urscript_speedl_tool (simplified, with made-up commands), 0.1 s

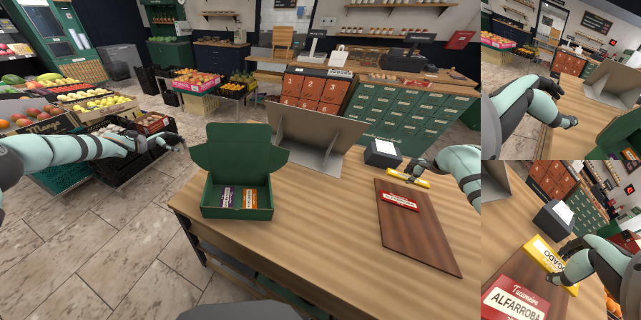R 657 467 418, 0 100 1, 54 -1 84, 34, tips 13 15 105, 18 62 105, 3 62 105. L -240 382 510, 91 42 -4, -4 0 -100, 48, tips 13 -9 105, 18 -70 105, 4 -69 105. Base. Camera 1417, 0 67 74, 100 0 0

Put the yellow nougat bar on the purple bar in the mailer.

right: speedl(in_tool([0.127, -0.110, -0.107, -0.01, 0.00, -0.70]), a=5)
right: rq_move(194)
right: set_thumb([0.000, 0.000, 0.000])
right: set_index([0.000, 0.000, 0.000])
right: set_middle([0.000, 0.000, 0.000])
left: speedl(in_tool([0.000, 0.000, 0.000, 0.00, 0.00, 0.00]), a=5)
left: rq_move(103)
left: set_thumb([0.000, 0.000, 0.000])
left: set_index([0.000, 0.000, 0.000])
left: set_middle([0.000, 0.000, 0.000])
set_base([0.000, 0.000, 0.00])
